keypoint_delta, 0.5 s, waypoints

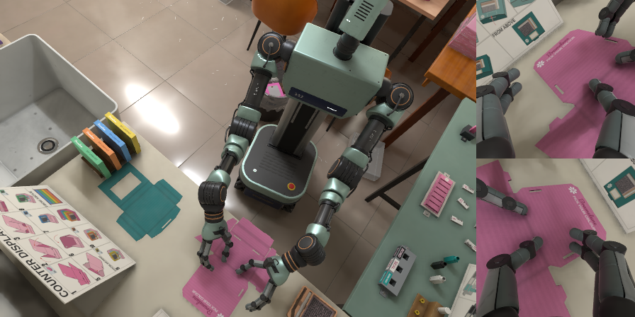R 57 1012 137, 12 63 -76, -83 -36 -43, 38, tips 0 -27 145, 12 28 146, -12 28 146. L 148 998 59, -78 46 -42, -23 42 88, 103, tips 0 60 146, 12 -60 147, -12 -60 147. Base. Camera 1039, 11 89 45, 99 -12 0

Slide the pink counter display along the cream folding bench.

R516504532505502503494497498t500493501i500500500m500500500 L506494514522523543480524522t500507498i500499500m500499500 B500500500
